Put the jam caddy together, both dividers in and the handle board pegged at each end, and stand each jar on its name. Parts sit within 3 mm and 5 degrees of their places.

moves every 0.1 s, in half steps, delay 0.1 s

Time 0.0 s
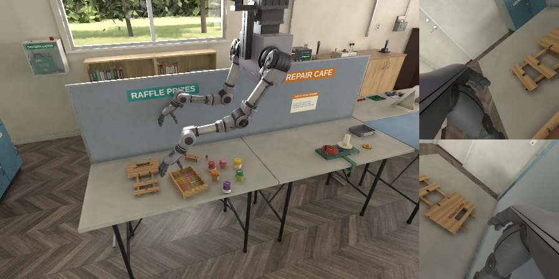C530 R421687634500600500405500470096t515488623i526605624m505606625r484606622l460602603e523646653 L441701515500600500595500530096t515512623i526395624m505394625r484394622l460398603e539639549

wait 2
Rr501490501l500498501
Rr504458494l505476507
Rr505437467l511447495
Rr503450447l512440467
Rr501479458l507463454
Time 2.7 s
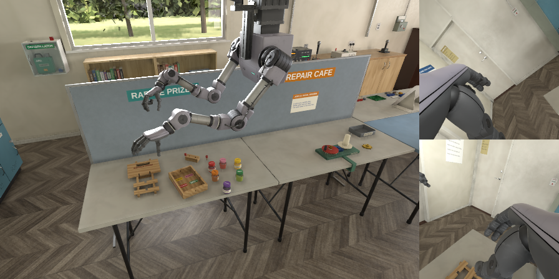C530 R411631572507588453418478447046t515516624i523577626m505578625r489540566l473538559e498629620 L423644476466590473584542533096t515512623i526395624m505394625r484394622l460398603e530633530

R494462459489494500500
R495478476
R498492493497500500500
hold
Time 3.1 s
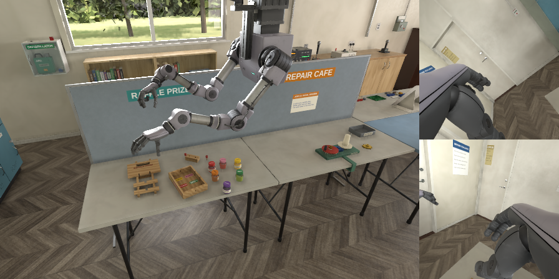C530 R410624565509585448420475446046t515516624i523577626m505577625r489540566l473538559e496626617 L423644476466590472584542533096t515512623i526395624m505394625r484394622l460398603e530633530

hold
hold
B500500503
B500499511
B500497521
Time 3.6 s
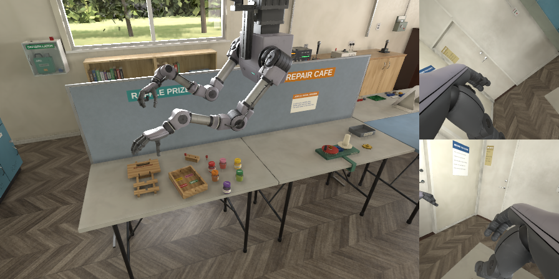C530 R410624564509585447420475446046t515516624i523577626m505577625r489540566l473538559e495626616 L424644475466590472584542534096t515512623i526395624m505394625r484394622l460398603e531633530

B499496531
B499495541
B499494550
L500500500 B499493558
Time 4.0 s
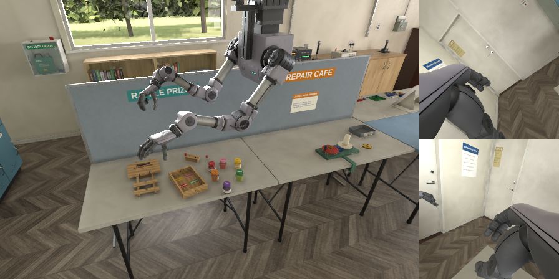C530 R415624549515585449426475438046t515516624i523577626m505577625r489540566l473538559e494626609 L438645462469590469580542542096t515512623i526395624m505394625r484394622l460398603e539633528

B499493566
B500492571
B500491576
B499491579
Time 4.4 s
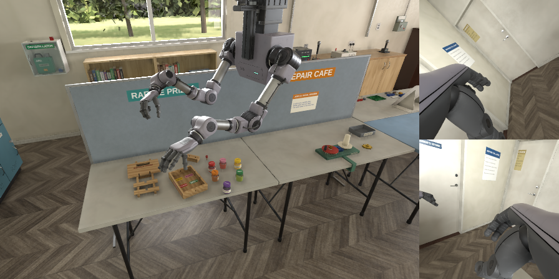C530 R427624521525585453440475424046t515516624i523577626m505577625r489540566l473538559e492626596 L467644440476590463570542558096t515512623i526395624m505394625r484394622l460398603e554633526

L500500500500498500500 B499491580
B499491580
B499491578
B499491573
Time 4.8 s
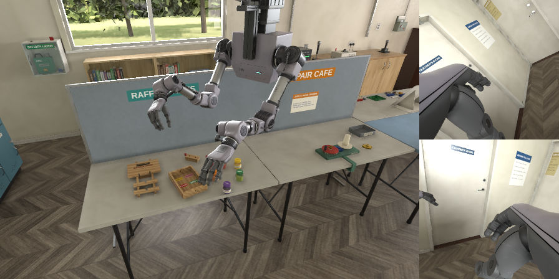C530 R449624492535585460460475412046t515516624i523577626m505577625r489540566l473538559e494626580 L507644424485590459553543573096t515512623i526395624m505394625r484394622l460398603e571633527

B499492569
B499493563
R500500500 B499494557
B499494548
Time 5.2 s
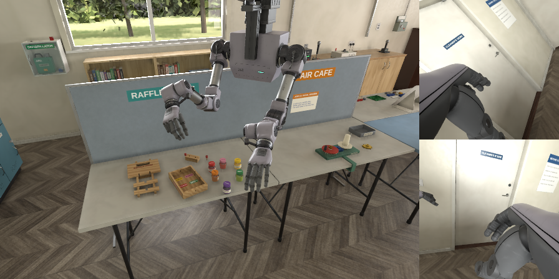C530 R473624473543585468479475405046t515516624i523577626m505577625r489540566l473538559e499626569 L544644417494590456537543583096t515512623i526395624m505394625r484394622l460398603e584633532

B500495538
B500496530
L500500500 B500498520
B500499509
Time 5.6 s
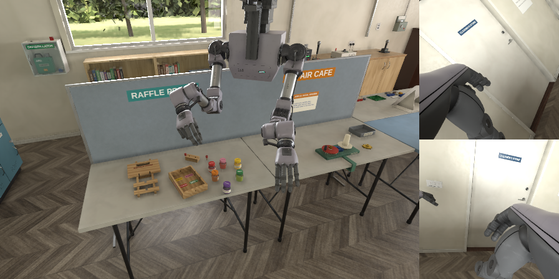C530 R487624464546585473490475404046t515516624i523577626m505577625r489540566l473538559e502626563 L564644417499590456528543586096t515512623i526395624m505394625r484394622l460398603e590633535

hold
hold
R500502500 L500502500 B500500500
R500506500 L500506500
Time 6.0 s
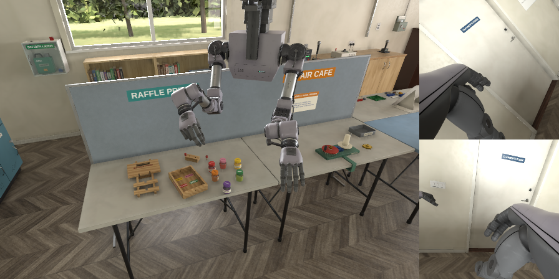C530 R488624464546585473490475404046t515516624i523577626m505577625r489540566l473538559e502626563 L565645417499590456527543586096t515512623i526395624m505394625r484394622l460398603e590633535

R500514500e500514500 L500514500e500514500
R500522500e500524497 L500522500e500526500
R501530501e500532497 L501530501e500534500
R500534500e500536500 L500534500e500536500
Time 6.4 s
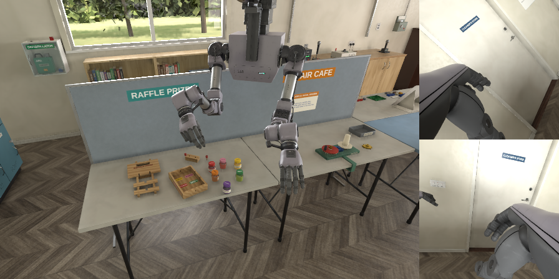C530 R488628464546585473491475404046t515516624i523577626m505577625r489540566l473538559e502630563 L565649418500590456527542586096t515512623i526395624m505394625r484394622l460398603e590638535

R500544500e500540500 L500544500e500540500
R500550500e500544503 L500550500e501542501
R500550500e500544503 L500548500e501542501
R500544500e500542500 L500542500e500542500
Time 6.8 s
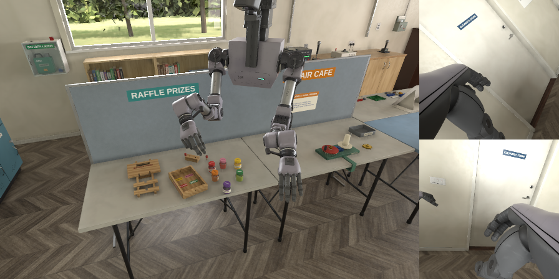C530 R488638464546585473491475404046t515516624i523577626m505577625r489540566l473538559e502640564 L565659418500590456527542586096t515512623i526395624m505394625r484394622l460398603e591647535

R500542500e500542500 L500542500e500542500
R500540500e500540500 L500542500e500540500
R500538500e500540500 L500540500e500540500
R500538500e500540500 L500538500e500540500
